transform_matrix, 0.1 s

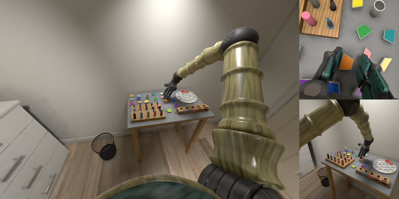R 787 -538 67, 16 33 -93, 90 -44 0, 44. Camera 128 -38 666, 71 -34 -62, -43 -90 0
matrix: 0.407 0.900 0.159 0.787 0.835 -0.437 0.334 -0.538 0.370 -0.003 -0.929 0.067; gripper: 0.044

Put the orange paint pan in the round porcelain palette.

matrix: 0.413 0.896 0.165 0.787 0.832 -0.444 0.332 -0.537 0.371 0.000 -0.929 0.065
